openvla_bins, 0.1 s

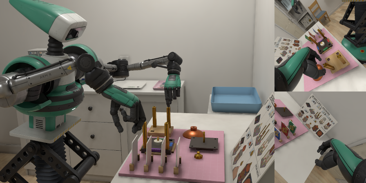R -28 104 936, 4 97 24, 100 -4 0, 24, tips 15 27 124, 23 66 125, 6 66 125, -10 40 66, -22 39 60. L 153 54 1559, 4 97 25, 24 -25 94, 19, tips 15 -23 125, 15 -71 125, 6 -43 74, -10 -41 66, -22 -39 59. Base. Camera 585, -4 -97 -24

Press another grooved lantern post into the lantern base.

128 128 128 128 128 128 64 128 128 128 128 128 128 128 128 128 128 128 128 128 128 128 128 134 129 128 129 127 29 128 128 128 128 128 128 128 128 128 128 128 128 128 128 128 128 128 128
